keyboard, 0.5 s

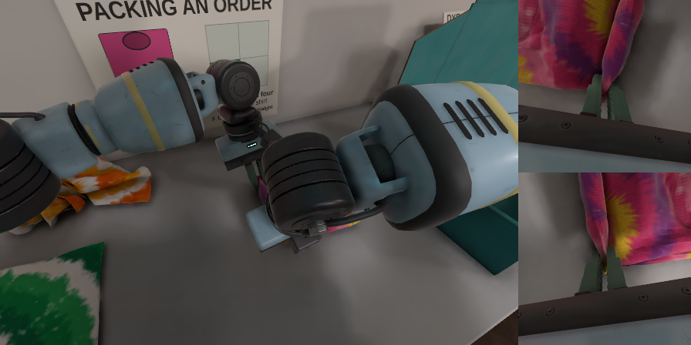R 44 341 228, 1 93 37, 91 -17 38, 8. L 3 342 345, 22 97 -10, -91 17 -37, 9. Base. Head 0 42. Camera 364, 0 67 74, 100 0 0

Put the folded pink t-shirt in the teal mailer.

R> d5 r12 w3 l1 x3 L> d5 r12 w3 l1 x5
